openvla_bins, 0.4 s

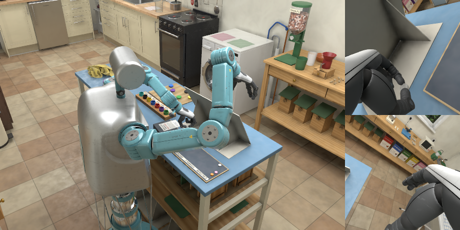R 273 -70 1211, 0 84 55, 94 -19 29, 96, tips 15 -12 123, 21 106 124, 4 106 125. L 86 73 1705, 1 84 54, -98 12 -16, 4, tips 18 -33 106, 18 -59 108, 6 -45 65. Base. Camera 1090, 0 -84 -55

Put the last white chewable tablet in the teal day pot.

128 128 128 128 128 128 255 128 128 128 128 128 128 128 128 128 93 97 164 127 117 121 1 128 129 128 128 127 128 128 129 130 128 128 128
